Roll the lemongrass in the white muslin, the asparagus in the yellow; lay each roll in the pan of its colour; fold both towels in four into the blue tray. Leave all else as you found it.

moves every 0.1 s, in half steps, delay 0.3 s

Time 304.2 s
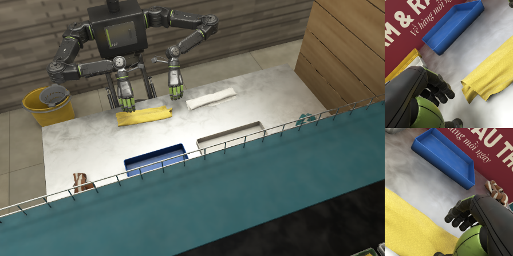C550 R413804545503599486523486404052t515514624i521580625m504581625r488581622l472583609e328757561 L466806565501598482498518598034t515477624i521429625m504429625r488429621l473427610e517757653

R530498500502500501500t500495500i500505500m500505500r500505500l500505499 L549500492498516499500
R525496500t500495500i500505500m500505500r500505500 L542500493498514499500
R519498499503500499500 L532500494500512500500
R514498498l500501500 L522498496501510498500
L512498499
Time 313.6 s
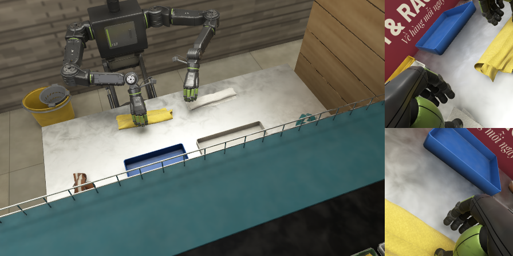C550 R427815531500600499524499403039t514520625i521574626m504574626r487574622l472576609e343762561 L484807562497598483519518596034t515477624i521429625m504429625r488429621l473427610e519756664

R496510503500502500500
R497498501500500500500t501498500
hold
hold
hold
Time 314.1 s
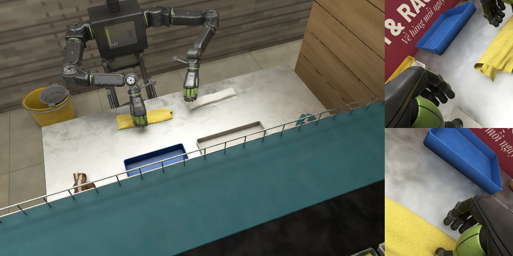C550 R426817531501600499524499403038t514521624i521574626m504574626r487574622l472576609e343763561 L484806562497598483519518596034t515477624i521429625m504429625r488429621l473427610e519756664

hold
hold
Rt500498500i500501500m500502500r500502500l500502500
R497498501500502500500
R498496504t500495500i500505500m500505500r500505500l500505500
R500496509t500494500
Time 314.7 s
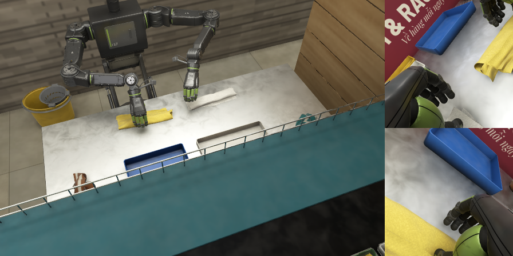C550 R426816531500600499524499403040t515519624i521574626m504574626r487574622l472576609e343762561 L484807562497598483519518596034t515477624i521429625m504429625r488429621l473427610e519756664

R501498512t500494500i500505500m500504500r500504500l500504500
R499500511t500496500i500504500m500504500r500504500l500503500
R499500511t500497500i500504500m500504500r500504500l500503500
R500504509l500503500
R499508506
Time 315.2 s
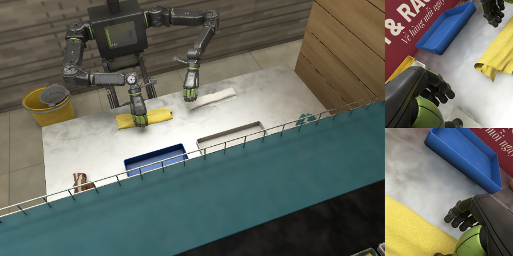C550 R427816532500600499523499403053t515513624i521580626m504580626r487580622l472582609e343762561 L484807562497598483519518596034t515477624i521429625m504429625r488429621l473427610e519756664

R498510504
R497510501
R497508501
R497506501
R499504502
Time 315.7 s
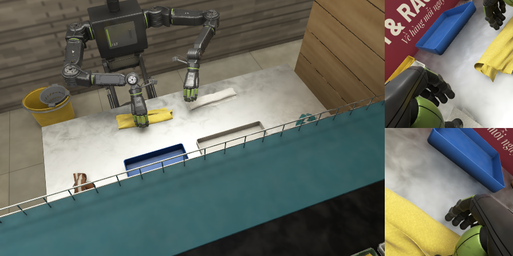C550 R427819533500600499523499403058t515511624i521583626m504583626r487583622l472586609e344763561 L484807562497598483519518597034t515477624i521429625m504429625r488429621l473427610e519756664

Rt500501500
hold
Rt501501500
hold
Rt501502500m500499500r500494500l500494500
R496500503500500500500t501507500i500497500m500498500
R496500503502500501500t501505500i500496500m500495500
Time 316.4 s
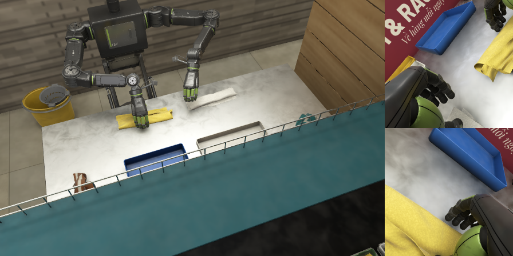C550 R427820534500600499523499403058t514510624i521583626m504583626r487583622l472586609e344764561 L484807562497598483519518596034t515477624i521429625m504429625r488429621l473427610e519756664

R497500501504500502500t500505500i500496500m500495500
R497500501t500502500i500499500m500499500r500497500l500497500
Rt500507499i500496499m500499499r500496500l500496500
Rt501511499i500494499m500497499
Ri500494499l500498500
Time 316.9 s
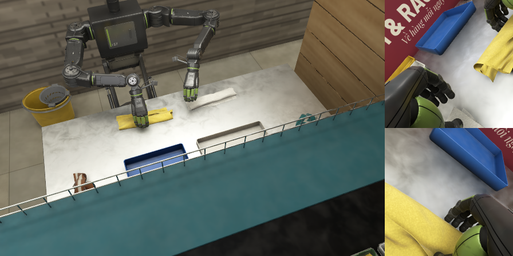C550 R427820534499600501523501403050t515515624i521580626m504578626r487577622l472579609e344764561 L484807562497598483519518597034t515477624i521429625m504429625r488429621l473427610e519756664

Rm500497500r500497500l500498500
R497500501i500496500m500497500r500496500l501496500
Rt500505499i500495500m500497500
Rt500506499m500497500r500497499l500497500
Rt500506499i500495500m500497500r500497499l500498500
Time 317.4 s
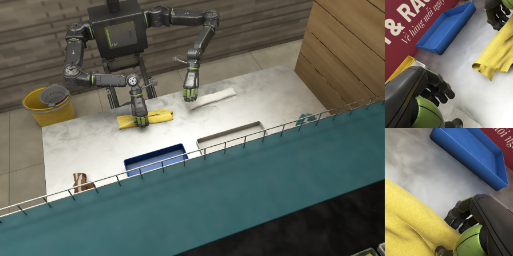C550 R427820534499600501524501403036t516524624i521575625m504575625r487573622l472575609e344764561 L484807562497598483519518596034t515477624i521429625m504429625r488429621l473427610e519756664

Rt500505500r500497500l500498500
Rt500505499i500495499m500498500r500497500l500498500
Rt500506499i500495499m500497500r500497500l500497500
Ri500495499r500497500
hold
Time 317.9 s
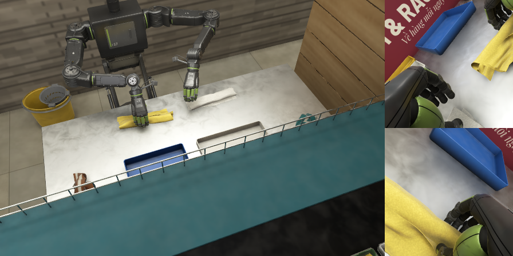C550 R427820534499600501523501403029t516527623i521571625m504571625r487569622l472571609e344764561 L484807562497598483519518596034t515477624i521429625m504429625r488429621l473427610e519756664

Rt500507499l500499500
Rr501497499
Ri500495500m500498500l500499500
Rt500508498i500494499
Rm500497499r500497500l500499500
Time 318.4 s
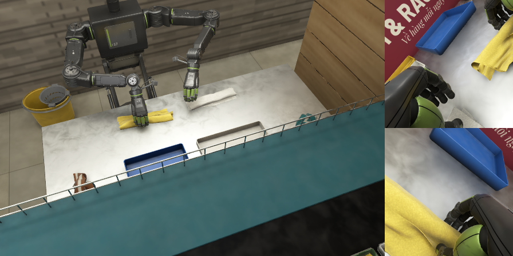C550 R427820534499600501523501403028t516527624i521570625m504569625r487568622l472568609e344764561 L484807562497598483519518596034t515477624i521429625m504429625r488429621l473427610e519756664

Rr500496500l500499500
hold
hold
hold
R496498503
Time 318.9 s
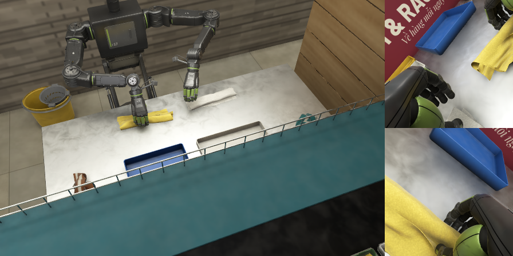C550 R427820534499600501523501403028t516526624i521570625m504568625r487566622l472566609e344764561 L484807562497598483519518596034t515477624i521429625m504429625r488429621l473427610e519756664

R498496504
R499492502
R499490502
R497486501
R497484501
R497482501
R499482502
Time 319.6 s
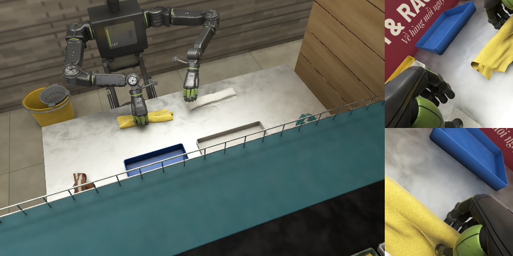C550 R427819534499600501523501403028t516526624i521570625m504568625r487566622l472566609e344764561 L484807562497598483519518597034t515477624i521429625m504429625r488429621l473427610e519756664

R499482502
R499482502
R497484501
R497488501
hold
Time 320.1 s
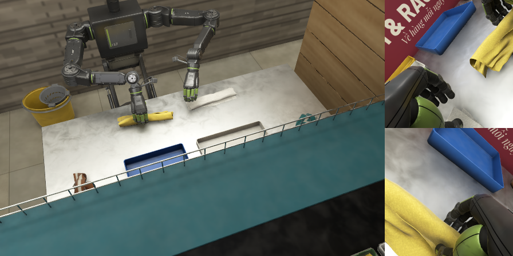C550 R427816534499600501523501403028t516526624i521570625m504568625r487566622l472566609e344762561 L484807562497598483519518596034t515477624i521429625m504429625r488429621l473427610e519756664

hold
hold
R499490497501500498500
R499484493
R498476490500498496500
R501470489
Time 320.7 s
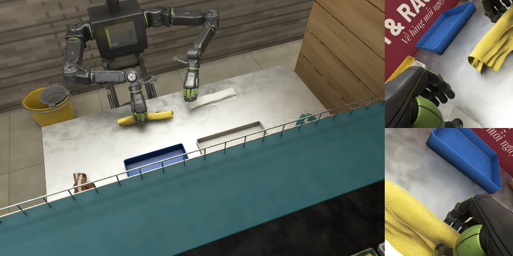C550 R427814534499600501523501403028t516526624i521570625m504568625r487566622l472566609e344761561 L484807562497598483519518597034t515477624i521429625m504429625r488429621l473427610e519756664

R503464486500498496500
R504462484502498496500
R502464483502498496500
R502462483501498494500
R501462485501496494500
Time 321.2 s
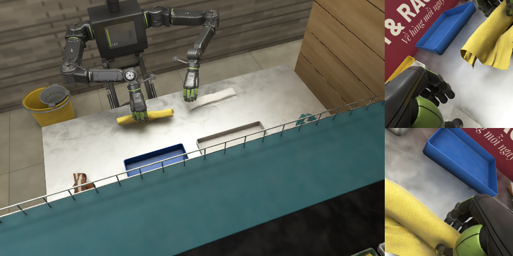C550 R428808531502600502525501403028t516526624i521570625m504568625r487566622l472566609e343758561 L484807562497598483519518596034t515477624i521429625m504429625r488429621l473427610e519756664

R501462485500496496500
R503464486500498496500
R502468488500498496500
R501474489
R499480493501500498500
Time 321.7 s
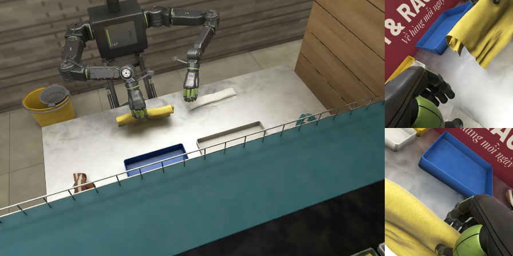C550 R429798526506600503527502404028t516526624i521570625m504568625r487566622l472566609e343754561 L484807562497598483519518597034t515477624i521429625m504429625r488429621l473427610e519756664

R499488497501500498500
hold
hold
hold
hold
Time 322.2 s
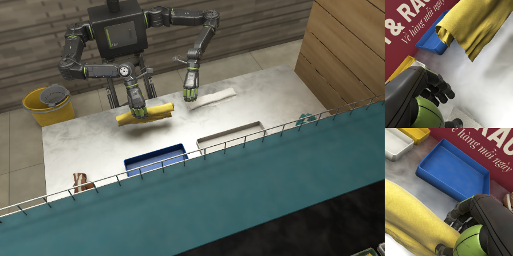C550 R430793524508600504528502404028t516526624i521570625m504568625r487566622l472566609e343752561 L484807562497598483519518597034t515477624i521429625m504429625r488429621l473427610e519756664

hold
hold
hold
hold
hold
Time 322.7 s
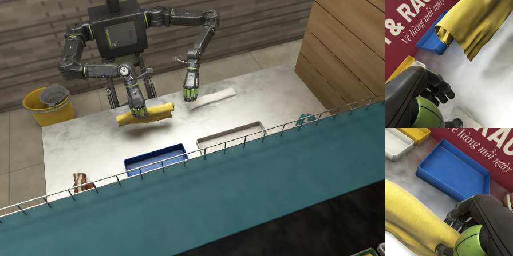C550 R430793524508600504528501404028t516526624i521570625m504568625r487566622l472566609e343752561 L484807562497598483519518596034t515477624i521429625m504429625r488429621l473427610e519756664

hold
R496496503503502499500 L493492501496502500500t500501500i500499500m500499500r500499500l500499500
R497496505506506501500 L488488501490504502500t500503500i500497500m500498500r500497500l500497500
R496496507510510503500 L485484499485508503500m500498500
R498496508514514503500 L481482497482510504500t500504500i500496500m500497500r500497500l500496499
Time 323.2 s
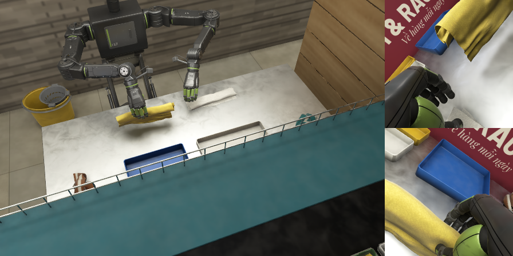C550 R430793524508600504528502404028t516526624i521570625m504568625r487566622l472566609e343752561 L484807562497598482520518596034t515477624i521429625m504429625r488429621l473427610e519756664

R496496507517516502500 L479478498479510505500
R498498508517518502500 L477478497477512506500t500503500i500497500m500496500r500497500l500497500
R495496509517518502500 L475478496476512508500l500498500
R497496510518518500500 L475478496475510509500t500503500i500497500m500497500r500497500l500497500
R495496509518518500500 L473480495477510510500
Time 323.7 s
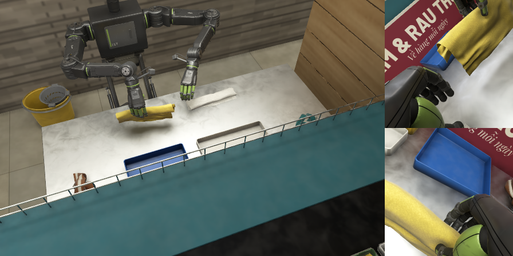C550 R430793526508599515517514402028t516526624i521570625m504568625r487566622l472566609e347751561 L480802561491594468526534590042t515482624i521424625m504425625r488425621l473422609e519757668

R495498509518518500500 L470480493477510509500t500503500i500497500m500498500r500497500l500497500
R495498509516516499500 L468482492476510508500m500498500
R495498509517518498500 L466484491475510509500t500502500i500498500m500498500r500498500l500498500
R495498509517518498500 L466486491476508512500
R494496511517518498500 L464486490476506512500t500502500i500498500m500498500r500498500l500499500
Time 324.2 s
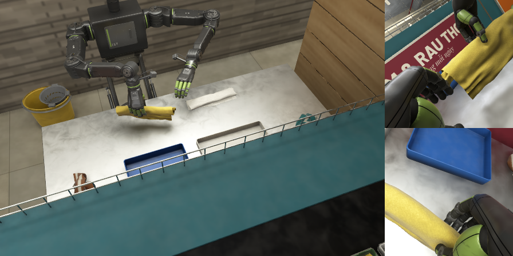C550 R430792529511594531499531405028t516526624i521570625m504568625r487566622l472566609e352751562 L472796558479582447531557576051t515486624i521420625m504420625r487420621l472417609e519760670

R494496511517518498500 L463488490477506510500i500499500l500499500
R495498509518518496500 L465488489477506510500t500502500i500499500r500498500l500499500
R495498509518518496500 L464490488476506512500m500499500
R494498511518518496500 L464492488474506511500i500499500m500499500l500499500
R494498511516518495500 L464492488476506512500
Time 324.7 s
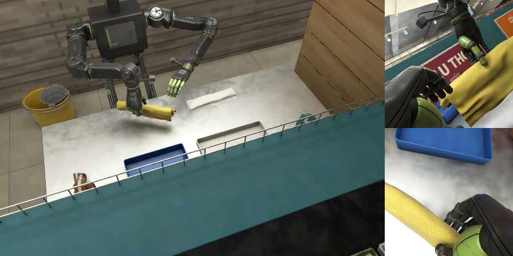C550 R430792531519589542485545412028t516526624i521570625m504568625r487565622l472566609e353751562 L464793554468568434529574561055t515488624i521418625m504418625r487418621l472416609e518771669

R493498510517518493500 L462490487475506514500t500501500i500498500m500499500r500499500l500499500
R493498510517518493500 L460490486475506514500m500499500e469562477
R493498510515518492500 L462492487477504513500t500502500m500499500r500499500l500499500
R494498511514516494500 L465492489478504511500m500499500r500499500
R494498511513514493500 L469492491481504510500m500499500
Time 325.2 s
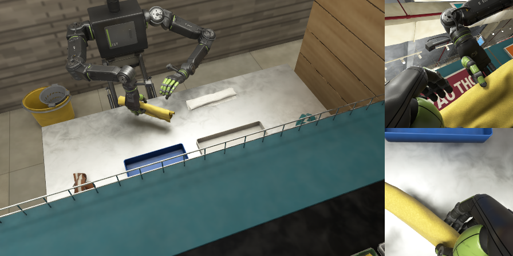C550 R429792534532579552474560424028t516526624i521570625m504568625r487565622l472566609e353753562 L454790550457546422523589541058t515489624i521417625m504417625r487416621l472414609e513787666

R495498509510512494500 L474492493484504510500
R495498506509508496500 L480496494487504507500
L488498498
hold
R499496502 L497496501
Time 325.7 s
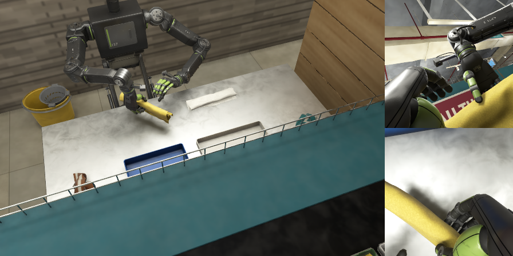C550 R429792536544570556468570436027t516527624i521570625m504568625r487565622l472566609e349756561 L446788547450527418514596523060t515491624i521416625m504416625r487416621l472413609e505800660

hold
hold
hold
hold
hold
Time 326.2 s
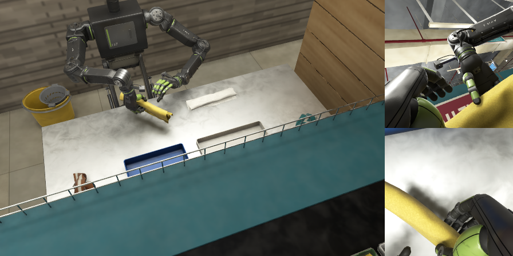C550 R429792536544570557468571437027t516527624i521570625m504568625r487565622l472566609e349756561 L446787547450526418514597522060t515491624i521416625m504416625r487416621l472413609e504800659

hold
hold
hold
hold
R496498503498502499500
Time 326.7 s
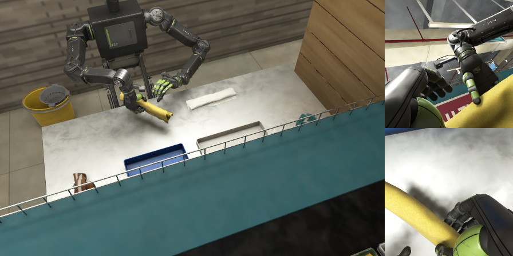C550 R429792536544570557468571437027t516527624i521570625m504568625r487565622l472566609e349756561 L445787547450526418514597522060t515491624i521416625m504416625r487416621l472413609e504800659

hold
R497498501500500500500
hold
hold
hold
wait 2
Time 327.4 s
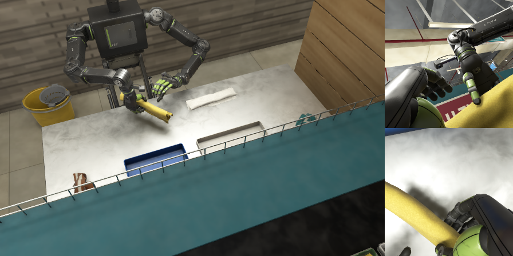C550 R429792536544570556468571437027t516527624i521570625m504568625r487565622l472566609e349756561 L445787547450526418514597522060t515491624i521416625m504416625r487416621l472413609e504800659

hold
L495500497
L491502491502500501500t501498500i500501500r500501500l501501500
L486504484501500503500t500499500m500501500
L484506478501500503500t500499500l500502500
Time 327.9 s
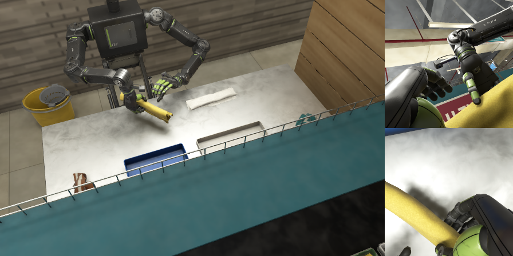C550 R429792536544570556468571437027t516527624i521570625m504568625r487565622l472566609e349756561 L445788547450526418514597522060t515491624i521416625m504416625r487416621l472413609e504800659

L483508476t500495500i500503500m500502500r500501500l500501500
L483508476502498501500t500499500i499500500m501500500r500502500l500501500
L481506476503498504500t500494500i500503500m500502500
L482506477t500499500i500501500m500501500r500502500l500501500
L483506476501500503500t500495500i500503500m500502500l500501500
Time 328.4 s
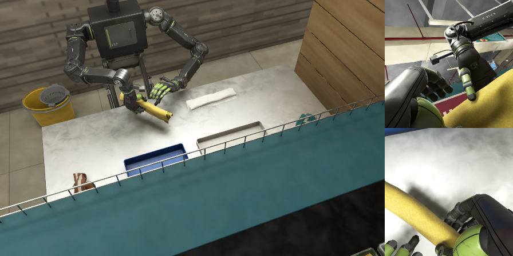C550 R429792536544570556468571437027t516527624i521570625m504568625r487565622l472566609e349756561 L442790541449526418512597523055t515487624i521418625m504417625r487417621l472415609e502802654

L483506476t500502500i500501500l500501500
L487506482t500502500
L490504488502500501500i500499500
hold
hold
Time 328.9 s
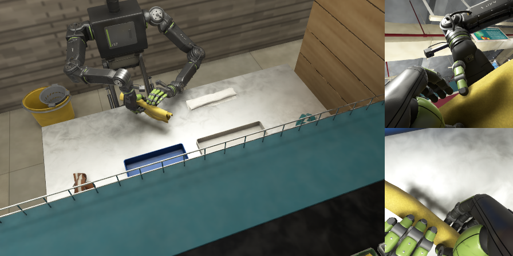C550 R429792536544570556468571437027t516527624i521570625m504568625r487565622l472566609e349756561 L438792534449526418509597524051t515485624i521420625m504419625r487419621l473417609e497805648

hold
hold
hold
hold
L501498503
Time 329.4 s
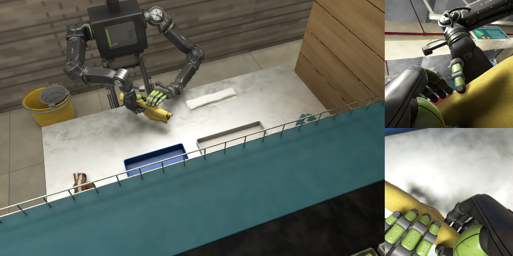C550 R429792536544570556468571437027t516527624i521570625m504568625r487565622l472566609e349756561 L437793533449526418509596525052t515486624i521420625m504419625r487419621l473417609e496805646

hold
hold
L497496501
hold
hold
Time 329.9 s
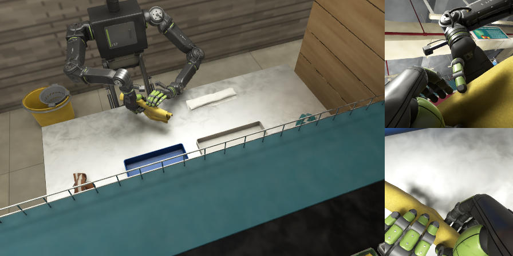C550 R429792536544570556468571437027t516527624i521570625m504568625r487565622l472566609e349756561 L438793533449526418509596525052t515486624i521420625m504419625r487419621l473417609e496805646

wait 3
Lt500495500i500505500m500505500r500505500l500505500
hold
Lt500499500i500501500m499500500r500506500l500506500
Lt500495500i500502500m500501500r500506500l500505500
Lt500496500i500505500m500505500l500505500
Lt500496500m500505500r500503500
Lt500496500i500505500m500505500
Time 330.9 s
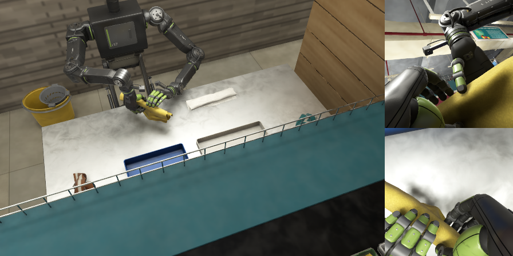C550 R429792536544570556468571437027t516527624i521570625m504568625r487565622l472566609e349756561 L438792533449526418509596525045t515483624i521424625m504423625r487424621l472422609e496805646

Li500502500m500501500r500504500l500504500
Lt500492498i500504499m500502499r500504500l500504500
Lt501489498i500506499m500503499r500505500l500504500
Ll500503500
hold
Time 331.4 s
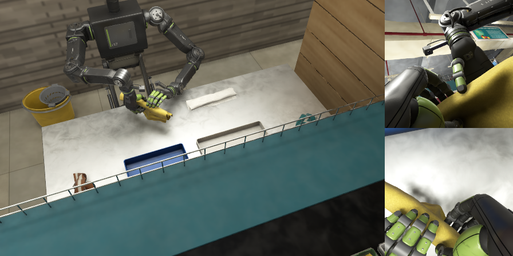C550 R429792536544570556468571437027t516527624i521570625m504568625r487565622l472566609e349756561 L438792533449526418509596525034t515477625i521430625m504428625r487430621l472428609e496805646

Lt500492498i500505499m500502500r500503500l500502500
Lt500491498i500506499
Lm500502500r500503500
Lr500503499l500501500
Lm500502500r500504499
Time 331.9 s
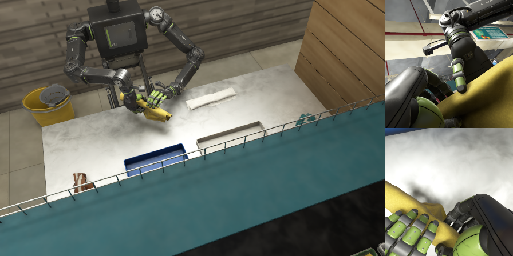C550 R429792536544570556468571437027t517527624i521570625m504568625r488565622l472566609e349756561 L438793533449526418509596525028t515474624i521431625m504431624r487433622l472433609e496805646

hold
hold
Lt501490498i500506499l500501500
hold
hold
Lt500489498m500502500
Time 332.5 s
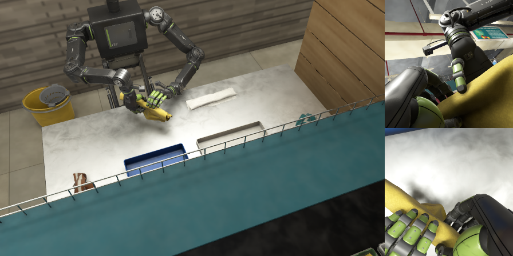C550 R429792536544570556468571437027t517527624i521570625m504568624r488565622l472566609e349756561 L438793533449526418509596525028t515474624i521432625m504432625r487434622l472435609e496805646

Rr500499499
Rt499505499i500497499m501500500r500502499l500502500 Li499507498r500503500
Rt499499500i499500500m500503501r500506500l500506500 Lm500503499r500504500l500501500
Rt498495501i500502501m500504501r500507500l500508500 Lt501488497
Rt499494500i500502500r500506500 Li500506499
Rt499495500m500502500r500503500
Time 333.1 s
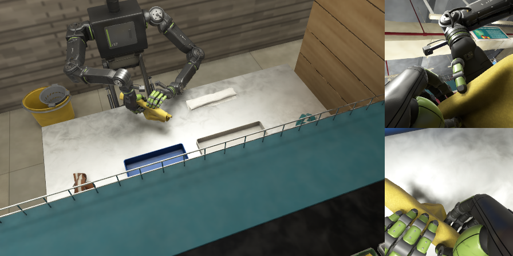C550 R429792536544570556468571437028t516527624i521571625m504568625r488566621l472567609e349756561 L438793533449526418509596525027t515474625i521433625m504433625r487435622l472435609e496805646

Rt500498500 Lm500501500l501501500
Ri500499500 Li500503499r500502499
Rt500497500i500502500m500504500r500503500l500504500 Lt501495499m500501500
Li500503500
Ri500502500r500503500 Ll500501500
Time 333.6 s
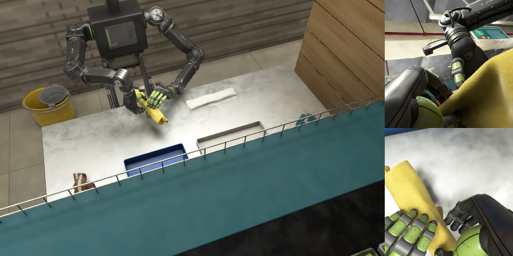C550 R429792536544570556468571437038t515520624i521574625m504572625r487573622l472574609e349756561 L438793533449526418509596525016t515467623i521437625m504435624r487438622l472437609e496805646

Lt501494499i500503500m500501500r501502500
Rt500495500i500504500m500503500r500504500l500504500 Ll500501500
Rm500503500 Lm500502500r500503500l500501500
Rt500495500i501503500 Lt501493498i500503499l500502500
Rt500499500i500501500 Lm500502500r500503499
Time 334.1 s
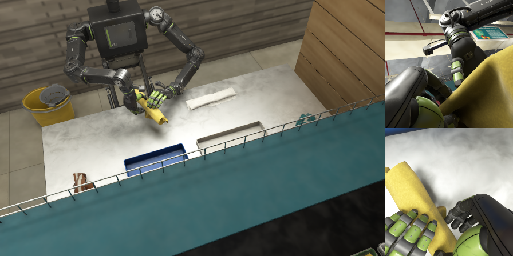C550 R429792536544570556468571437046t515517624i521578625m504577625r487577622l472579609e349756561 L438793533449526418509596525013t515466623i521440625m504437624r488438622l473438609e496805646

Rt500501500i500499500
hold
hold
Rt500502500 Li500502500r500503500
Ri500499500
